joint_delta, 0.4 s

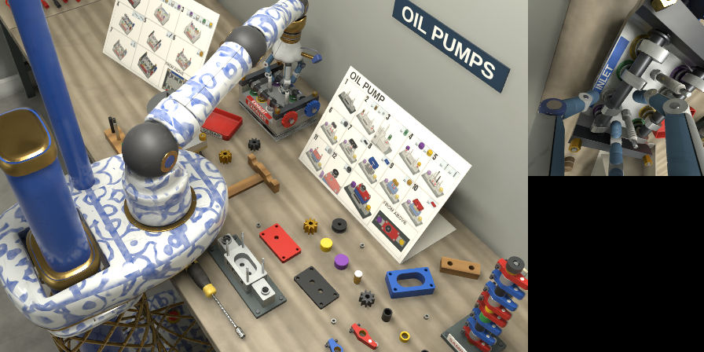R joints -21 76 27 36 -24 77 -145, 600 311 85, -12 -1 -99, -99 -3 12, 55, tips 0 -36 146, 31 18 147, -31 18 146. Torso joints 582. Base. Camera -211 -837 1236, 36 56 -74, 84 -54 1

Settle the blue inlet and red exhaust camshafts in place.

R500503500498500499499498t500502500i498499500m502499500 B500500500
